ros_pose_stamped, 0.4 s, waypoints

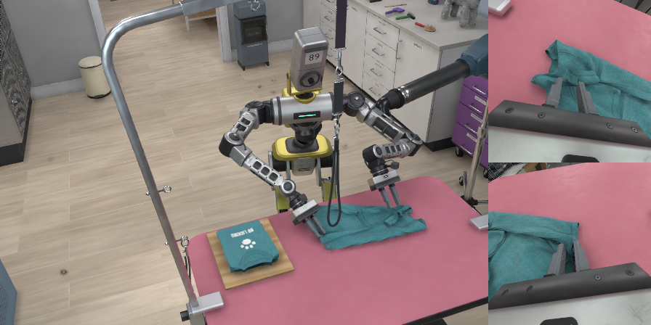R 640 -35 922, 69 48 -54, 57 -82 0, 17. L 549 266 954, 67 27 -70, 37 -93 0, 28. Base. Camera 1963 -279 2189, -82 -1 -57, 5 100 -8
right_pose: {position: {x: 0.6399, y: -0.0346, z: 0.9216}, orientation: {x: -0.839, y: -0.259, z: -0.457, w: 0.144}}
right_gripper: {position: 0.0172}
left_pose: {position: {x: 0.5490, y: 0.2655, z: 0.9544}, orientation: {x: -0.904, y: -0.175, z: -0.383, w: 0.073}}
left_gripper: {position: 0.0279}
base: {forward: 0.0000, left: 0.0000, turn_left: 0.000}

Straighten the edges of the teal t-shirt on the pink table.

right_pose: {position: {x: 0.6119, y: -0.0293, z: 0.9347}, orientation: {x: -0.847, y: -0.287, z: -0.435, w: 0.107}}
right_gripper: {position: 0.0270}
left_pose: {position: {x: 0.5428, y: 0.2604, z: 0.9727}, orientation: {x: -0.904, y: -0.175, z: -0.382, w: 0.074}}
left_gripper: {position: 0.0310}
